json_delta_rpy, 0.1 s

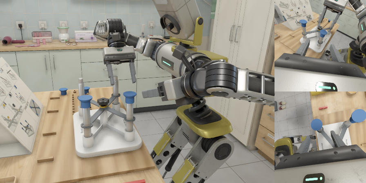R 316 80 247, -3 55 -84, 100 2 -2, 68. L 267 279 275, 34 -85 -40, -93 -37 0, 68. Base. Camera 507 854 507, -28 -89 -35, -96 29 2

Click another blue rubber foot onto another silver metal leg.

{"right": {"position": {"x": 3.6, "y": -17.1, "z": -0.6}, "rotation": {"roll": -0.3, "pitch": 0.4, "yaw": -4.0}}}
